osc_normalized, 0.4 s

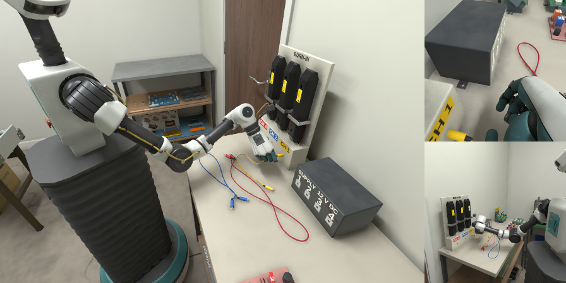R 521 -513 81, 49 -19 -85, -55 -82 -14, 16, tips 17 25 106, 17 69 108, 7 44 74, -10 40 66, -21 39 60. Base. Camera -114 -837 660, 54 60 -59, 72 -69 -3

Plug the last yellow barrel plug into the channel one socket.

[-0.453, -0.175, -0.169, -0.093, 0.118, -0.183, 0.66, 0.000, 0.000, 0.000, 0.000, 0.000, 0.000, 0.000, 0.000, 0.000, 0.000, 0.000, 0.000, 0.000, 0.000, 0.000, 0.000, 0.000, 0.000]
